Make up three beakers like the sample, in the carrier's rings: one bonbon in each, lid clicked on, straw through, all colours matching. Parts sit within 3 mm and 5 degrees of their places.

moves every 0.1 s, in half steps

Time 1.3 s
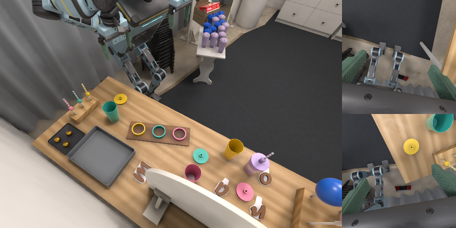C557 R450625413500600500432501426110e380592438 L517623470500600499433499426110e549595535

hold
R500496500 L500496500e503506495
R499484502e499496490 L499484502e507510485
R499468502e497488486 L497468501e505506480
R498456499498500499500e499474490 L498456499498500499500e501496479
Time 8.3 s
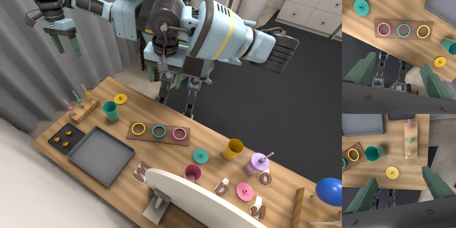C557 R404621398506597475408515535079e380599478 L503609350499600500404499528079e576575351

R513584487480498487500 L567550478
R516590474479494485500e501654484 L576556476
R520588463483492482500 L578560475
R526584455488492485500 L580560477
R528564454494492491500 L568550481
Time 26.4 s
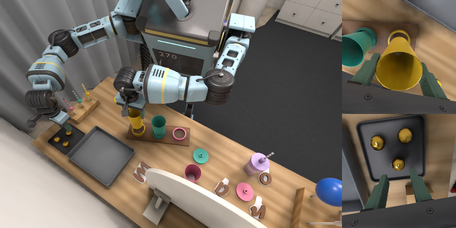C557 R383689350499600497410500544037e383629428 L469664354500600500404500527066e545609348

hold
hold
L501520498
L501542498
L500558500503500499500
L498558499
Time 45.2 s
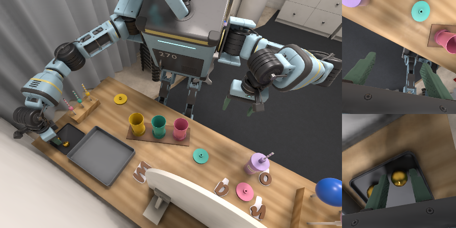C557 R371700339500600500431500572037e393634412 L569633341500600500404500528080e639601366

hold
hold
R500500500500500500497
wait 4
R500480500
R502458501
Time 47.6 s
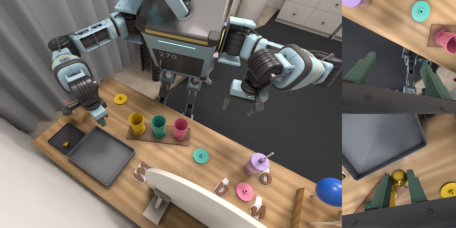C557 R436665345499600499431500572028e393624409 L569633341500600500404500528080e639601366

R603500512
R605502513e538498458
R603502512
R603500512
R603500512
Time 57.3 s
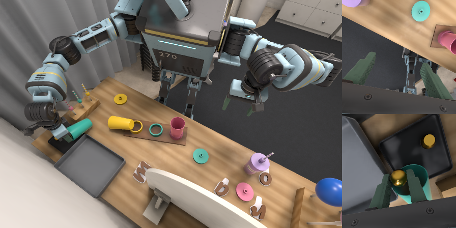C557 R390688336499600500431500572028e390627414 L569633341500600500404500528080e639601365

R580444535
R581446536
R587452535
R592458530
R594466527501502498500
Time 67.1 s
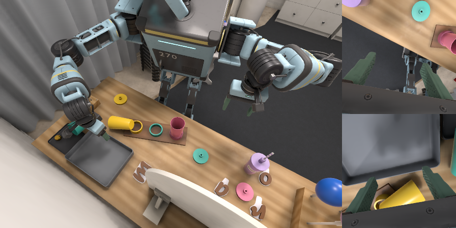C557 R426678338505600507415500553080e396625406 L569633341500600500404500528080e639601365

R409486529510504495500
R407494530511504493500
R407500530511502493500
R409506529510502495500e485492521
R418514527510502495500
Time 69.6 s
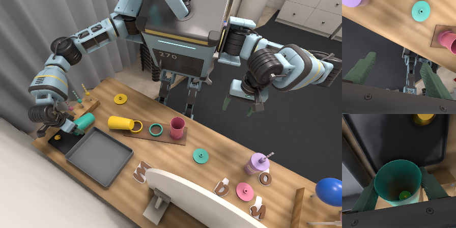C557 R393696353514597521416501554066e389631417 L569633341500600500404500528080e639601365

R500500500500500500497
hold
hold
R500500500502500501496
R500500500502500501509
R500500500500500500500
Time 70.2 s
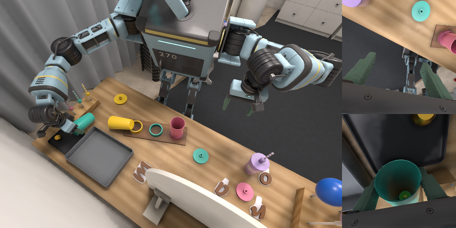C557 R393696353514597522416500554065e389631416 L569633341500600500404500528080e639601365

hold
hold
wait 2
R500500500500500500504
hold
hold
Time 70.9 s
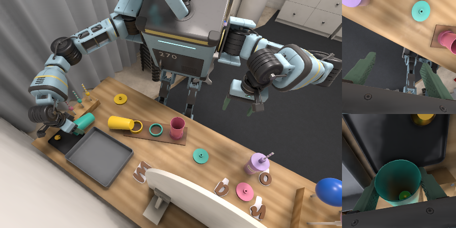C557 R393696353514597521416500554064e389631417 L569633341500600500404500528080e639601365

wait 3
R500482500
R500464500
R501446498494494499500
R504436498485488498500
R510424495478484498500
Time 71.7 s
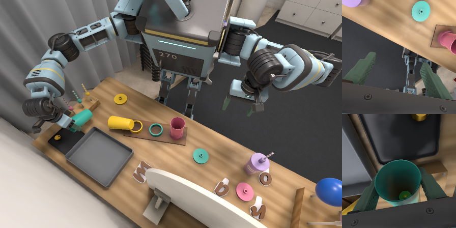C557 R393686352514598516414504550064e387627420 L569633341500600500404500528080e639601365

R519420495474480496500
R531418496473478495500
R543424496472478497500
R556430497472476497500
R565438498472476497500e488482530
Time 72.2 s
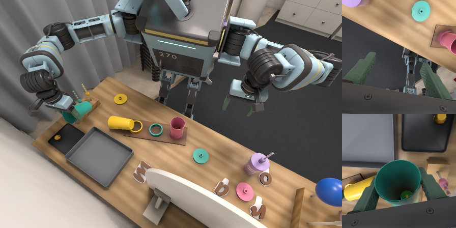C557 R403665351515599493406516529064e382621430 L569633341500600500404500528080e639601365

R572448497470478496500e491484523
R578458499471478494500e493492519
R584466500473476495500
R587470500472476497500
R590478499472478497500
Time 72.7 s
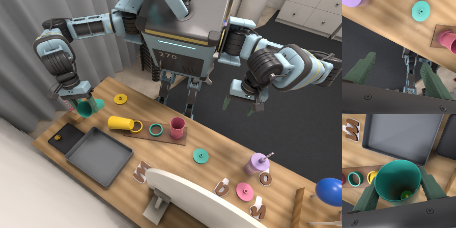C557 R422654350521594472403523505064e380619434 L569633341500600500404500528080e639601365

R592482500471478494500
R591488502471476494500
R591492502472476497500e502506492
R592494500472478497500
R593498501470478496500
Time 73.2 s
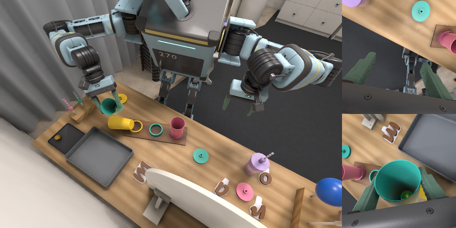C557 R450650350533581452406523475064e381621432 L569633341500600500404500528080e639601365

R592506503470476496500
R589510503472476497500
R588518502473478495500
R588526502470478496500
R582536504470476496500e518546478
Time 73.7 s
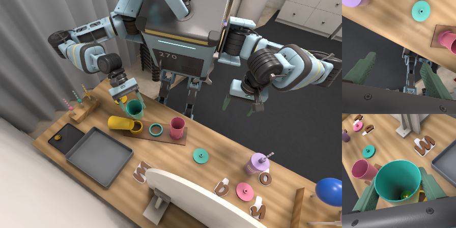C557 R472653351546567441414517452064e385630425 L569633341500600500404500528080e639601365

R577542505472476497500e520550482
R568550504472478497500e523562489
R561554504472480497500e523566498
R545548504478484498500
R528534501485488498500
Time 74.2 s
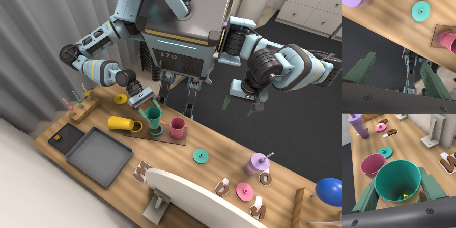C557 R492667352561547436427502432064e391645422 L569633341500600500404500528080e639601365

R512520500492494498500
hold
hold
hold
R498510496
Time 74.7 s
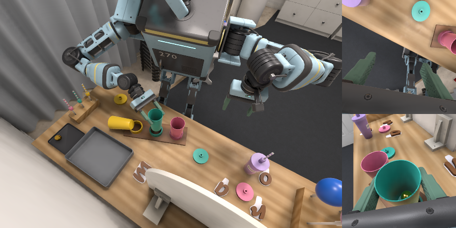C557 R494670351563545436429500430064e391648423 L569633341500600500404500528080e639601365

R495522492
R496524495
R498520499
R500520500
R502518501
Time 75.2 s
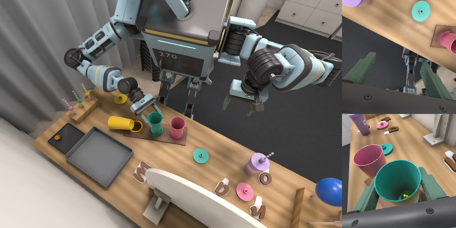C557 R493676351563545436429500430064e392651425 L569633341500600500404500528080e639601365

R500518500
R500516500
R500510500
hold
hold
hold
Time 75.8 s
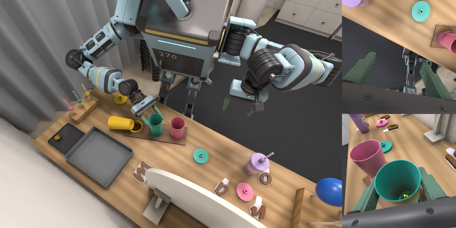C557 R493679351563545436429500430064e393652425 L569633341500600500404500528080e639601365

R500500500500500500518
hold
hold
hold
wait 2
R488488512
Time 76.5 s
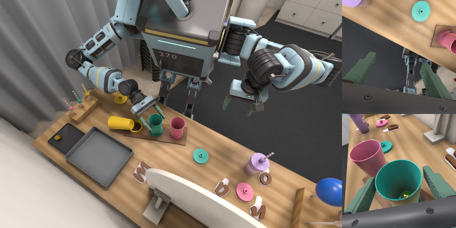C557 R493679351563545437429500430082e393652425 L569633341500600500404500528080e639601365

R476476523
R472472527503502499500
R472472527506504499500
R473478521511512493500
R474484515519522488500
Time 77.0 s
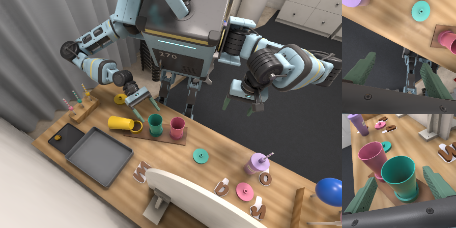C557 R485672358560547435424508435082e387647433 L569633341500600500404500528080e639601365

R472488511526530485500
R466486510529532483500
R461488509532534482500
R460490508532534482500
R458494507532534482500
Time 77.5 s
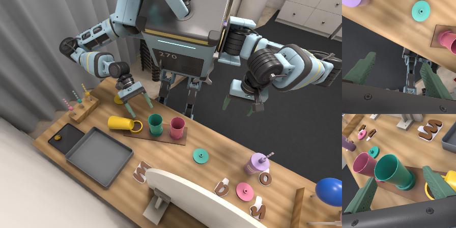C557 R475668360548557433412536468082e384645438 L569633341500600500404500528080e639601365

R457494504531534484500
R458494503531534484500
R457496502532534482500e490478508
R457498502532534482500e491476506
R458498500531534484500
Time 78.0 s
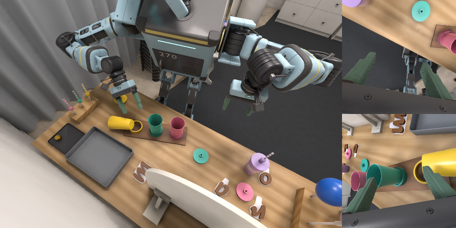C557 R463667361537569438416554510082e382640440 L569633341500600500404500528080e639601365

R458498500531534484500
R458500500529534483500
R458500500529534483500
R458500500532534482500
R460502501532534482500
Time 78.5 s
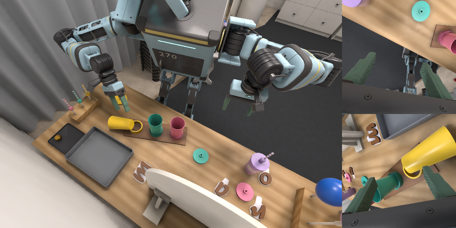C557 R453667362532579448434558548082e380636442 L569633342500600500404500528080e639601365

R460504501531534484500
R460506501531534484500
R460506501532534482500
R460508501531534484500
R462512500531536484500
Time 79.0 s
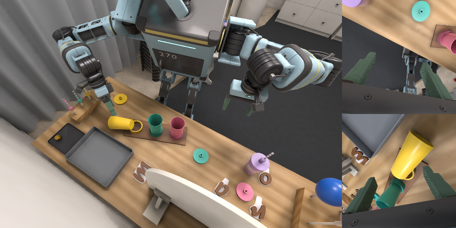C557 R442668362531588463464547581082e380634443 L569633341500600500404500528080e639601365

R464518501532536482500
R467522501532534482500
R471526501529534483500
R477530502529534483500
R482534503532534482500e501504494
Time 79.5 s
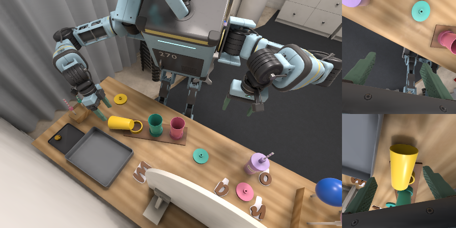C557 R434675363537590478501523597082e380636443 L569633341500600500404500528080e639601365

R489536503531534484500
R493532503526528485500
R498526503521522489500
R502514501512512496500
R502504501504504498500
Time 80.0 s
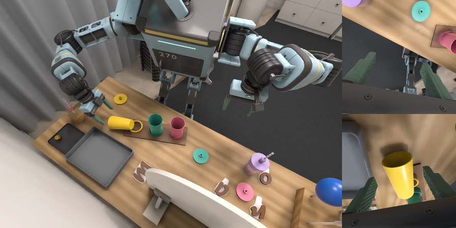C557 R432682363544589489525500597082e381638441 L569633341500600500404500528080e639601365

R500500500
hold
hold
Re497482498
Re494470499
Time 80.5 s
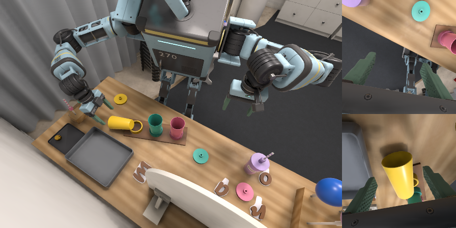C557 R432682363544589489525500597082e381636441 L569633341500600500404500528080e639601365

Re493466500
Re494468499
Re495468497
Re496468495
R500500500e497472498
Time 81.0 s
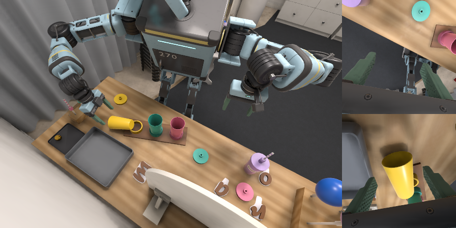C557 R432682363544589488525500597082e379627440 L569633341500600500404500528080e639601365

Re498472496
Re498470496
Re499470494
Re499470497
Re500472496 L500500500
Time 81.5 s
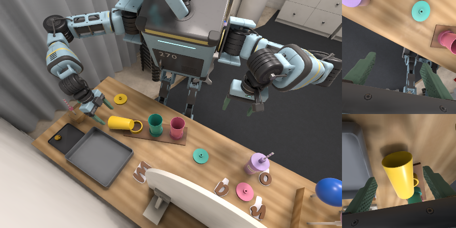C557 R432682363544589488526500597082e379619439 L569633341500600500404500528080e639601365

R499500502e501474494
hold
hold
hold
R507514497499500502496
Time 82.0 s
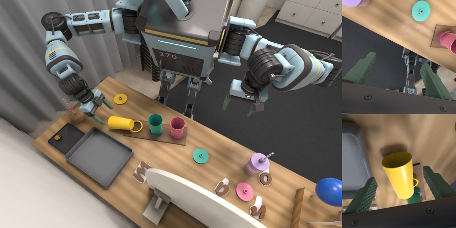C557 R432682363544589488526500597080e379616439 L569633342500600500404500528080e639601365

R516528493
R521540492500502500500
R523546493
R523548493
R520542494
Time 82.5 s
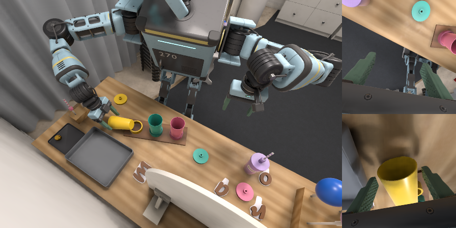C557 R438694361544589488526500596078e381620433 L569633341500600500404500528080e639601365

R515532495500502500500
R511520497
R506510499500500500500
hold
hold
R500500500500500500483
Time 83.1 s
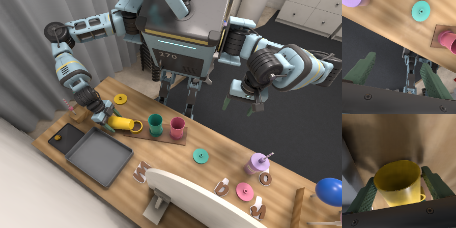C557 R440698360543589488527500596078e382622431 L569633341500600500404500528080e639601365

hold
hold
hold
hold
R500498500500500500495
hold
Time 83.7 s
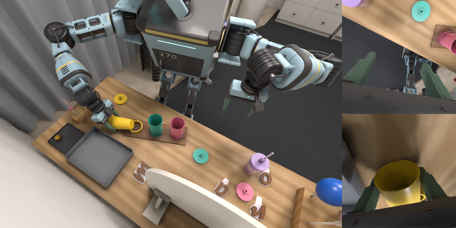C557 R440698360543589488527500596064e382622431 L569633341500600500404500528080e639601365

R500500500
hold
R500498500
R500482500
R500468500499498502500
R498468499491492506500e497476505
R499474497482486510500e494482513
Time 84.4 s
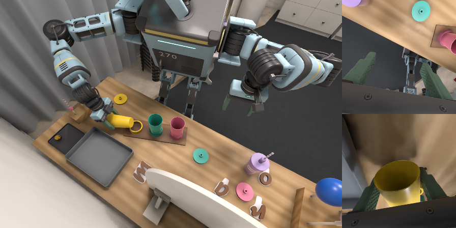C557 R440693360542590486524503597064e381619432 L569633341500600500404500528080e639601365

R499476497477480511500e494490517
R498476496476478513500e495490516
R499476494474478515500e495490516
R500478496474478515500e494492517
R500476496473478517500e495492516
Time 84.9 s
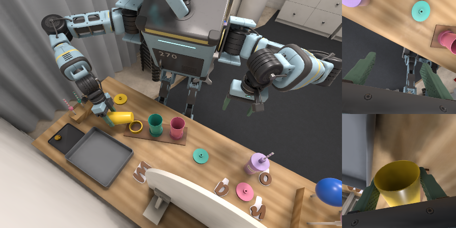C557 R440686359534590473503528596064e380617436 L569633341500600500404500528080e639601366

R502476497474480515500e495490516
R503476495474480515500e495492516
R503476495474478515500
R505476496474478515500
R505476496474478515500
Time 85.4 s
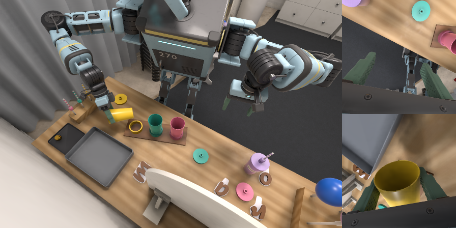C557 R440679358528586457478549584064e378615440 L569633341500600500404500528080e639602365

R505476496474478515500
R508476495473478514500
R509478496473478514500
R511478497474478515500
R512478496474478515500
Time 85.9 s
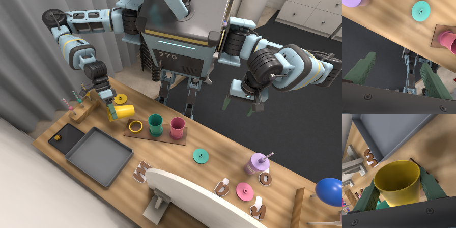C557 R442673357526577442454563563064e377616445 L569633341500600500404500528080e639602365

R514478497474478515500
R515478498474478515500
R517478496474478515500
R518480497473478514500
R518484497473480514500e501502506
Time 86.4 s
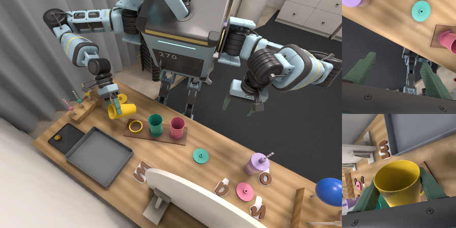C557 R446668356529567431436567538064e377617448 L569633341500600500404500528080e639602365

R520486498474480515500
R523486498474478515500
R524488499474478515500
R524486499474478515500
R524490499474478515500
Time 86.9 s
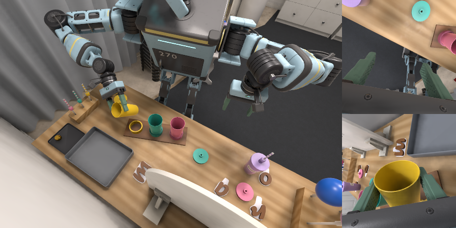C557 R453663355536552422420561504064e377619448 L569633341500600500404500528080e639601366

R524492499473478514500
R524494499473478514500e502534504
R526494500474478515500e502546508
R523496500474480515500e505554510
R522496499476482513500e506556513
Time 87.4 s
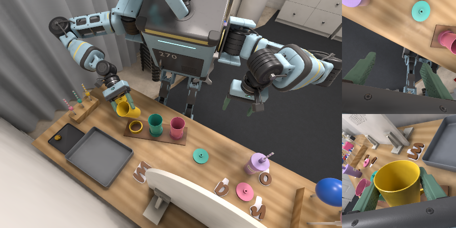C557 R459662355545540420415547476064e378628450 L569633341500600500404500528080e639601366

R522502499476480513500e509556512
R522506499474480515500e510548511
R521510501474480515500e510544511
R518514502474478515500e510538511
R515518502474478515500e507528507
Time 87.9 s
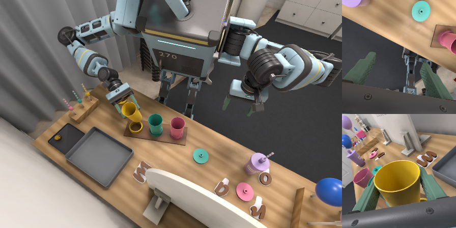C557 R465664355555528422417527451064e380641452 L569633341500600500404500528080e639601365

R512518503473478514500e505518503
R508518502474478515500e503508499
R505520503477480514500
R503514502482486510500
hold
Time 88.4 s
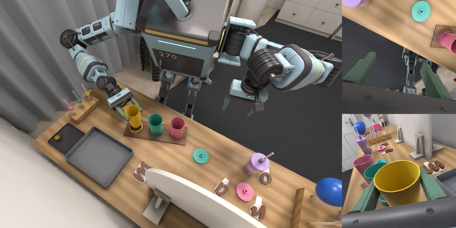C557 R467669356568518429427500431064e381644452 L569633341500600500404500528080e639601365

hold
R498510496
R497522493
R499526494
R499522497
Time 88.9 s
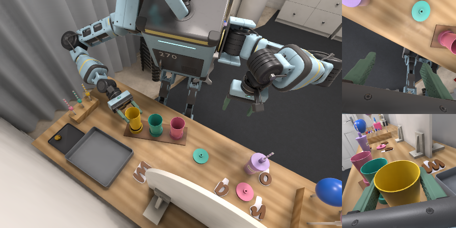C557 R467673355568518429428500431064e382646452 L569633341500600500404500528080e639601365

R498520499
R500520500
R500518500
R500516500
R500510500
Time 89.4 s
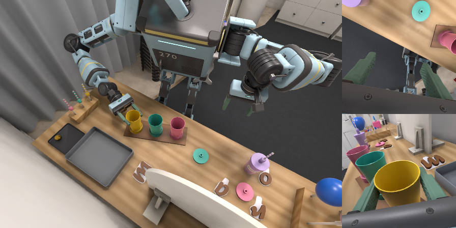C557 R467677355568518429428500431064e383649452 L569633341500600500404500528080e639601365

hold
hold
hold
R500500500500500500518
hold
hold
